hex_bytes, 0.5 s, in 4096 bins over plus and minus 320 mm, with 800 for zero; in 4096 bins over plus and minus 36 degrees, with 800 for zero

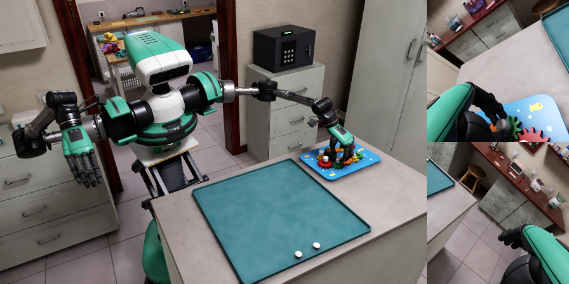R -393 517 723, -1 100 0, 50 0 -87, 96, tips 15 -12 123, 21 106 124, 4 106 125, -13 107 122, -28 104 102. L 451 737 1014, 1 100 0, -70 0 72, 13, tips 15 -32 125, 24 -59 126, 6 -60 125, -10 -42 58, -22 -41 52. Base. Camera 1665, -4 52 85, 100 7 0

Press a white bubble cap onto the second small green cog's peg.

800800800800800800000800800800800800800800800800800800800800800800800802847800800800FFF80D7A77D47FA8287EE80282F7E97FE7F87FE7FE7FA7FA800800800
